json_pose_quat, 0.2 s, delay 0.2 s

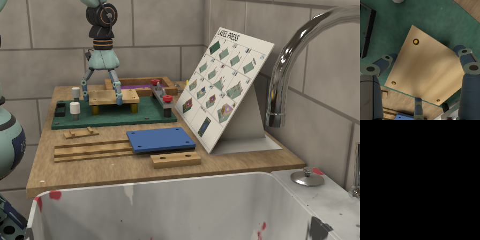R 307 133 57, 0 0 -100, 100 1 0, 131, tips 0 -57 149, 72 36 146, -74 37 145. Base. Camera 266 -1184 391, 20 93 -30, 98 -21 1
{"arm": {"position": [0.307, 0.133, 0.057], "rotation": [0.002, -0.705, -0.709, -0.001], "gripper": 0.131, "thumb": [0.000, -0.057, 0.149], "index": [0.072, 0.036, 0.146], "middle": [-0.074, 0.037, 0.145]}, "base": [0.000, 0.000, 0.000]}

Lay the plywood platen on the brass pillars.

{"arm": {"position": [0.307, 0.133, 0.052], "rotation": [0.002, -0.705, -0.709, -0.002], "gripper": 0.117, "thumb": [0.000, -0.054, 0.149], "index": [0.063, 0.034, 0.149], "middle": [-0.065, 0.035, 0.148]}}
